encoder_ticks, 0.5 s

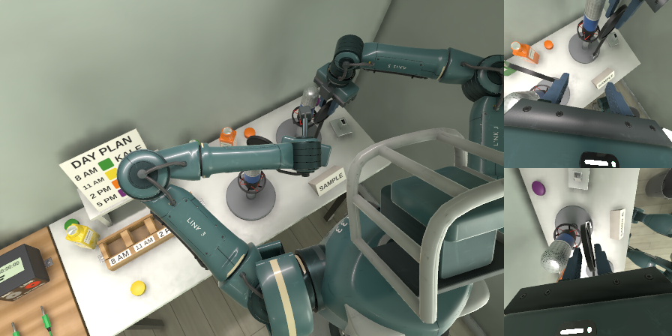R joints 114 24 -108 88 -68 83 126, 489 -91 259, 0 1 -100, -92 -39 -1, 24. L joints 117 35 -94 135 -99 70 75, 363 31 293, 47 -31 -83, -52 -85 2, 68. Torso joints 344. Base. Camera 3 292 1040, 41 -14 -90, -28 -96 2
3347,2323,817,3047,1278,2995,3478,24,3374,2452,973,3589,917,2843,2898,68,344,0,0,2048

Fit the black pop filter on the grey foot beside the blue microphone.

3429,2366,848,3091,1275,3027,3492,24,3374,2451,973,3589,917,2843,2899,68,344,0,0,2048
